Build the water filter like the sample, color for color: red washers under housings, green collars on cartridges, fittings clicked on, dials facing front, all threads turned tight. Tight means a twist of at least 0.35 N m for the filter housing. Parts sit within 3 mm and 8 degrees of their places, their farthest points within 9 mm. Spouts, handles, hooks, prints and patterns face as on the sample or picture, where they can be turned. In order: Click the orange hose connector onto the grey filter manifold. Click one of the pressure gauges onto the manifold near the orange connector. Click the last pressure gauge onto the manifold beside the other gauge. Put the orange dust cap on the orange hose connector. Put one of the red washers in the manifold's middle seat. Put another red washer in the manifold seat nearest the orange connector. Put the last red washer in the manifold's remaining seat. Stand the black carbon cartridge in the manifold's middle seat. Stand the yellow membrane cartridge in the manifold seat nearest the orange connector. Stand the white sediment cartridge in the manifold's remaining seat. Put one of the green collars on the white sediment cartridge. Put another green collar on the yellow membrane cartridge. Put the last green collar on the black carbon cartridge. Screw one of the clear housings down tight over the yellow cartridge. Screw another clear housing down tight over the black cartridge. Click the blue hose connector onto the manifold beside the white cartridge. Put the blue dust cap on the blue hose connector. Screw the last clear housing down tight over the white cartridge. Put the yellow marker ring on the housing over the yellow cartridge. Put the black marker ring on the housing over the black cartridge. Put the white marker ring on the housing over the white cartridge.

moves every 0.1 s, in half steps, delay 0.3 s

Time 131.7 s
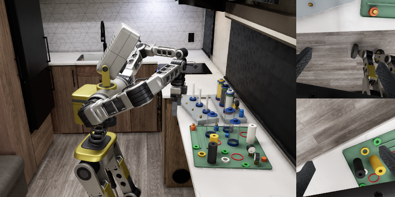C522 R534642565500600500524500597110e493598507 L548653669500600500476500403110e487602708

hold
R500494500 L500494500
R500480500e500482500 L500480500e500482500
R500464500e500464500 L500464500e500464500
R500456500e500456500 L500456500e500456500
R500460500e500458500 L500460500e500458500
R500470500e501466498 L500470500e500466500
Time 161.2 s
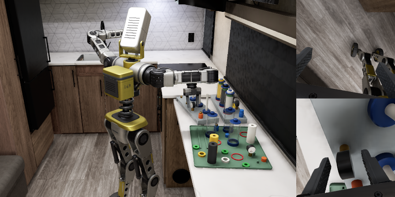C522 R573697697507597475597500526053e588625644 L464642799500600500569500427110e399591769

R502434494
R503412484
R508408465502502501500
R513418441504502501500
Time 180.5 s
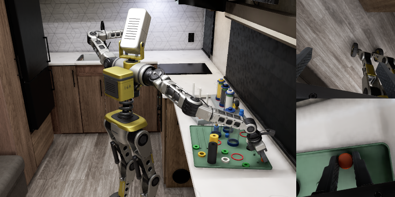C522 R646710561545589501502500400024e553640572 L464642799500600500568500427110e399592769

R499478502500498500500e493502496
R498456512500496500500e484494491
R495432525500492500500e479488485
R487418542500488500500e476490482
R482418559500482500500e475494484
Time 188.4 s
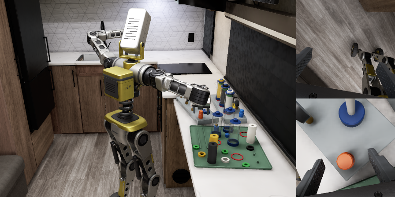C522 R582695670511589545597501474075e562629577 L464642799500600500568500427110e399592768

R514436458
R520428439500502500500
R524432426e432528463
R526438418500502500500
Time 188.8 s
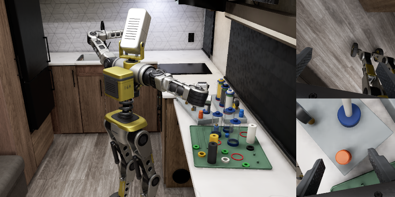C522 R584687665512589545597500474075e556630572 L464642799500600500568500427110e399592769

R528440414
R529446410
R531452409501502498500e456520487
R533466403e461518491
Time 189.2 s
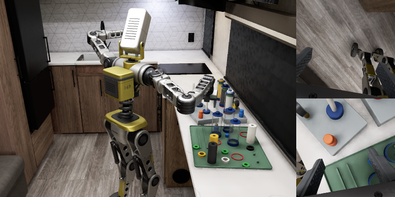C522 R589672648512589545596500473075e542635565 L464642799500600500569500427110e399592769

R534484400500502500500e470516495
R535498398e471510493
R535508398500502500500e476506495
R535518398500502500500e484506497
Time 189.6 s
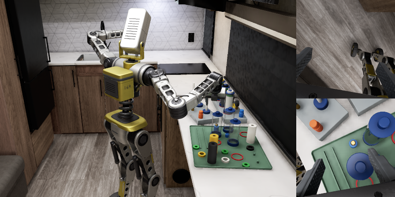C522 R596665627513588545596500472075e533639563 L464642799500600500568500427110e399592769

R533528401500502500500e488506498
R532540405e494506500
R530550407498502499500e498506501
R529558410e503508503
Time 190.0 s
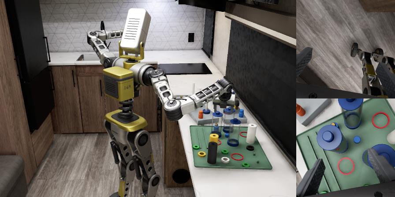C522 R603668605514588546596501471075e529641562 L464642799500600500568500427110e399592769

R528564419501502498500
R526574426
R522582433500502500500
R518582445498502499500
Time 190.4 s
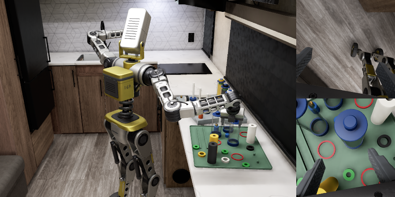C522 R609680586514587546595500470075e530642563 L464642799500600500568500427110e399592769

R516576455498502499500e521520513
R512558468e524518511
R508538479
R503520488
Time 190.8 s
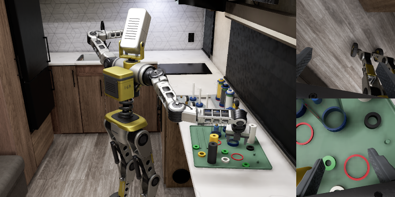C522 R613697574515587546595501469075e535644565 L464642799500600500568500427110e399592769

hold
R501502498
hold
hold
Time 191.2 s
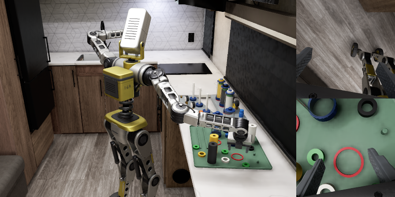C522 R614703571515588546595500469075e538646566 L464642799500600500568500427110e399592769

R499508502
R500520500
R500532500
R500538500
R500530500
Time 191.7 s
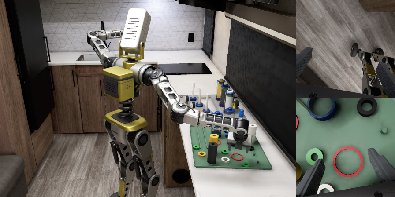C522 R614704571515588546595500469075e538646566 L464642799500600500568500427110e399592769

R501518498
R501510498
R500504500
hold
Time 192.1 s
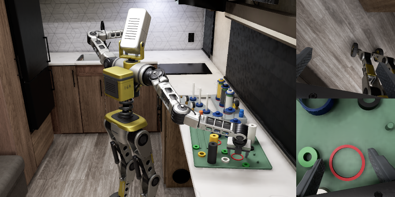C522 R615711571515588546595500469075e539648567 L464642799500600500568500427110e399592769

hold
R500504500500502500479
hold
R500504500500500500500
hold
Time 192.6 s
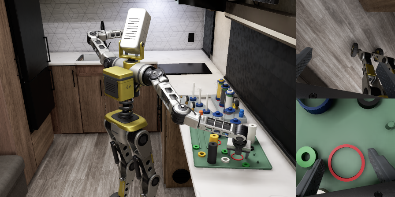C522 R615711571515588546595500468074e539648567 L464642799500600500568500427110e399592769

R500496500
R499480502
R497452510500498500490
R494424519500494500500e484482489
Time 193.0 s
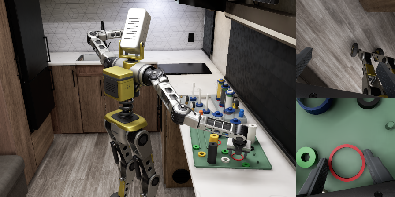C522 R615711571515587546595500468061e539648567 L464642799500600500569500427110e399592769

R493406529500492500500e484480489
R493400538500490500500e493476489
R491400543502488501500e496476493
R490402547502488501500e506480495
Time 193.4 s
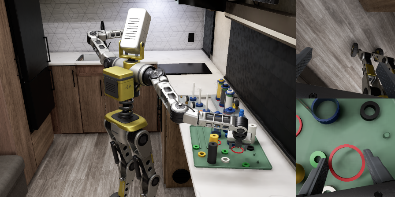C522 R614696575514588546596500471061e536644565 L464642799500600500569500427110e399592769

R489410557500486500500e509484498
R487420571500482500500
R484438583502476501500
R482460595502474501500
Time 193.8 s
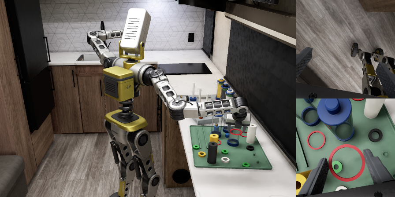C522 R612675585510588547598500480061e536640564 L464642799500600500568500427110e399592769

R479476604502472501500
R479484606502472501500e532498512
R479490606500472500500
R479494606500472500500
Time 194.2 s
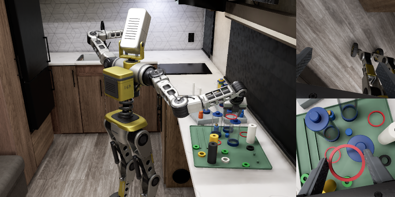C522 R608665605501587548600500499061e539637564 L464642799500600500568500427110e399592769

R479496606502472501500
R479496606502470501500
R479496606500470500500
R479496606500472500500
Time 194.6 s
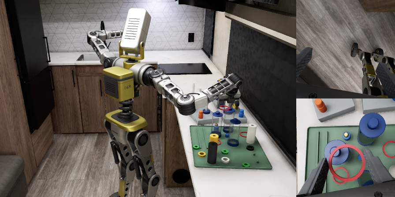C522 R603664628491587548598500520061e548634568 L464642799500600500568500427110e399592769

R479496606502472501500
R479496604502472501500
R479496604502472501500
R479496604500472500500
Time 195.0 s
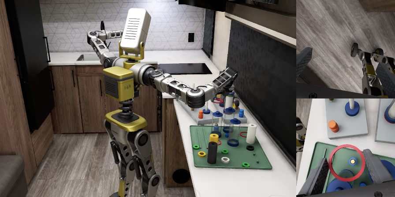C522 R599663651480587544591500541061e560628575 L464642799500600500568500427110e399592769

R479496604500472500500
R479496604502472501500e557466584
R481498605502472501500e550462590
R481498605501472498500
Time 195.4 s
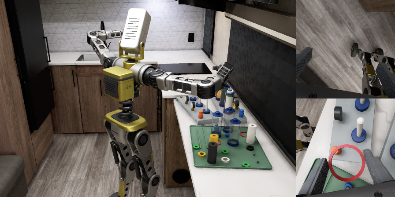C522 R594662673471587539581501559061e574622590 L464642799500600500568500427110e399592769

R479502604501472498500
R479508604502472501500
R482512595502474501500
R484514583500478500500
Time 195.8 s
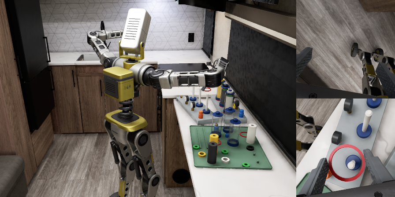C522 R589662696463587532566500575061e584615611 L464642799500600500568500427110e399592769

R487510565500484500500
R491506543502490499500
R496504522502494499500
R500502508
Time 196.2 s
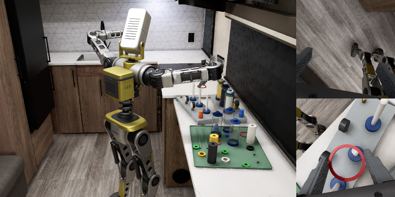C522 R586664714458587525553501585061e588615631 L464642799500600500568500427110e399592769

hold
hold
hold
R501512498
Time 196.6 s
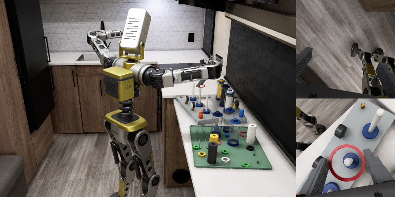C522 R585665717457587525550500586061e588615635 L464642799500600500568500427110e399592769

R501530498
R500556500e503518505
R502578501e502522507
R502590501
R502592501
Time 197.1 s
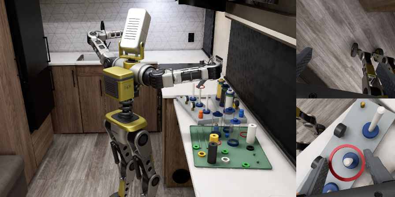C522 R585669717457587525550500586061e588617635 L464642799500600500568500427110e399592769

R500582500
R500566500
R502544501
R500528500
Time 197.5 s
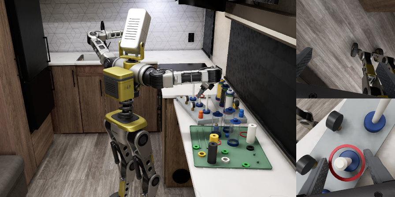C522 R586688717457587525550500586061e588625637 L464642799500600500568500427110e399592768

hold
R500504500
hold
hold
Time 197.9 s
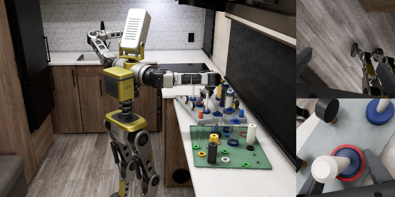C522 R586697717457587525550500586061e588628638 L464642799500600500568500427110e399592768

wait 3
R498498501
hold
R500500500
hold
hold
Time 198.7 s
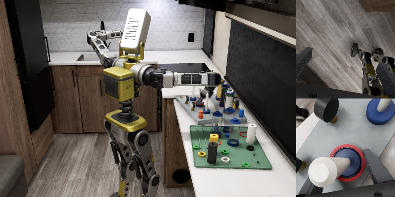C522 R586697717458587525550500586061e588628638 L464642799500600500568500427110e399592768

R500504500
R500510500
R500518500
R501520498e500502508
R500520500
R500516500
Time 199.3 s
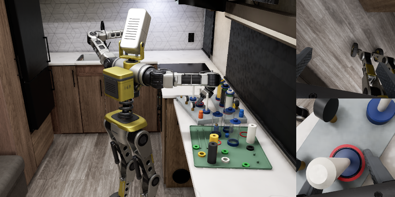C522 R586699717457587525550500586061e588629638 L464642799500600500568500427110e399592768

hold
hold
R500500500
hold
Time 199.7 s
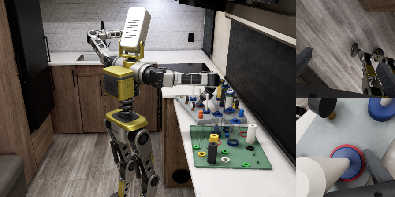C522 R585702717457587525550500586061e588630639 L464642799500600500569500427110e399591769

R500500500498500501514
hold
R499500502500500500500
hold
R500498500
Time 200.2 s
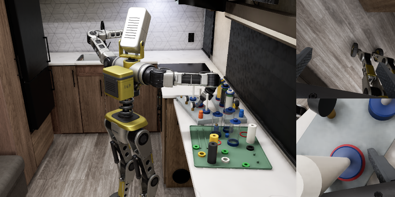C522 R586702717457587524550501586074e588630640 L464642799500600500568500427110e399591769

R500484500
R500462500
R500430500
R501408498500502500500
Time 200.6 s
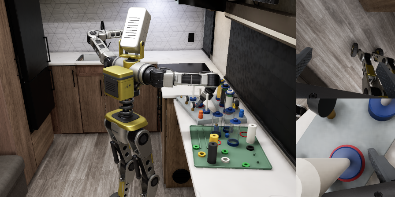C522 R585701717457587524550501586075e588629639 L464642799500600500568500427110e399591769

R503406497500506500500
R506420493500512500500
R510442486500520500500
R516460482499528502500
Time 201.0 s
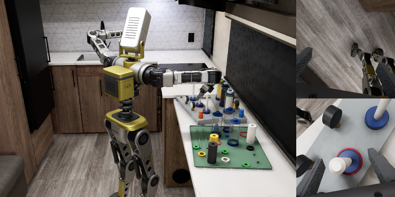C522 R586684717458587525552500585075e588622635 L464642799500600500568500427110e399591769

R519472479499536502500
R519476477500538500500e493482448
R520478475500538500500e491480452
R522478475500538500500e491488453
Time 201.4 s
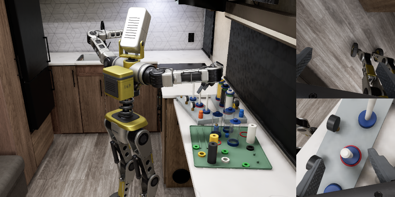C522 R589674713463587533568501573075e588618627 L464642799500600500568500427110e399591769

R522478475500538500500e489492453
R522478475500540500500
R521478473500540500500
R521478473500538500500
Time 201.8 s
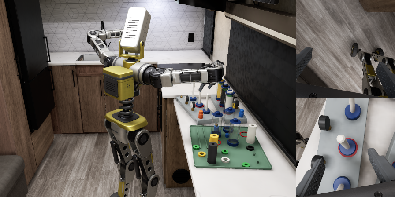C522 R593669708475587542586500551075e586614616 L464642799500600500569500427110e399591769

R523478473500538500500
R522480475500538500500
R523482473500538500500
R523484473500538500500
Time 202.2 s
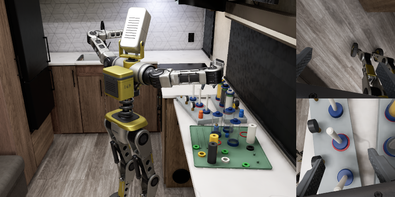C522 R598664702488587548597500524075e583614607 L464642799500600500568500427110e399591769

R521490471498538501500
R521494473498540501500
R523498473500540500500
R523500471500538500500
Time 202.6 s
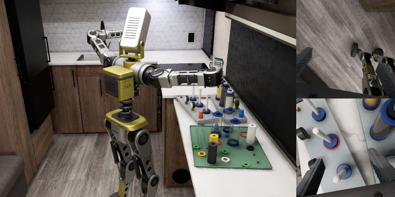C522 R603661696502587549600501495075e580614601 L464642799500600500568500427110e399591769

R521500471500538500500
R521500471500538500500
R521500471500538500500
R522500469500540500500
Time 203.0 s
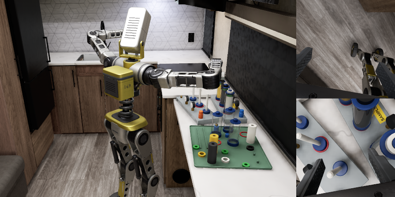C522 R608661690516587546594501467075e578616596 L464642799500600500568500427110e399591769

R522500469500540500500
R522502469500538500500
R519502470500538500500e494496492
R520502468498540499500
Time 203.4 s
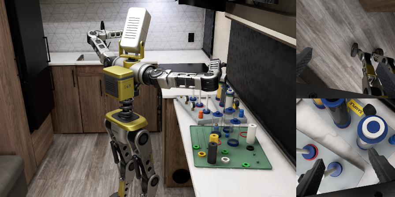C522 R612661684529587540581501441075e576617593 L464642799500600500568500427110e399591769

R520502468498540499500
R520504468500538500500
R520502468500538500500
R520502468500538500500
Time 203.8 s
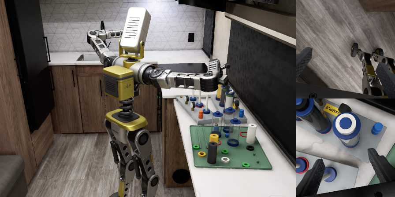C522 R617661677539587530560500420075e575617592 L464642799500600500569500427110e399591769

R518502468500538500500
R518504468500538500500
R518504468500540500500
R518504468500540500500
